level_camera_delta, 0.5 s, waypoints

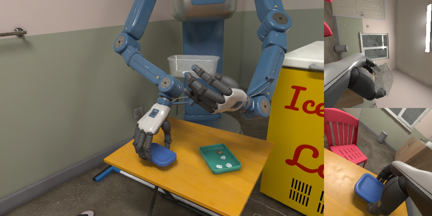R -53 552 835, 0 100 -1, -70 -1 -71, 87, tips 22 9 177, 29 117 178, 6 117 178, -18 116 173, -39 114 155. L 106 189 734, -74 -62 26, 34 0 94, 67, tips 20 -31 179, 34 -121 182, 3 -119 184, -18 -75 171, -48 -101 160. Camera 1105, -2 39 92, 100 6 0

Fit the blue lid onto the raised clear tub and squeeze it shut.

R489380491500490500485t499533497i500482498m501489499r500497499l500500500 L500500500500500500485t501479496i498512500m501513498r500501500l500500500
